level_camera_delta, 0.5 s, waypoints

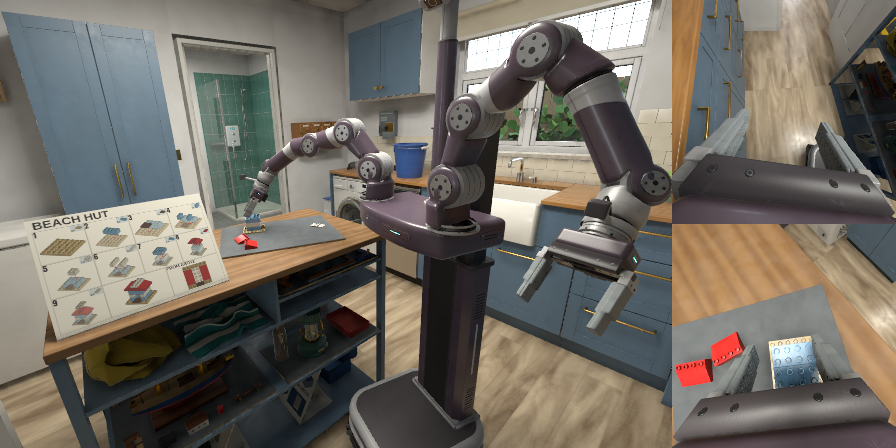R -414 364 1352, -53 84 -12, -23 -1 97, 75. L 329 281 414, -60 74 -30, -41 3 91, 94. Base. Camera 464, -1 31 95, 100 4 0

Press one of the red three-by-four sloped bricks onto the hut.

R515519394495468511497 L501501499500500500500 B500500500
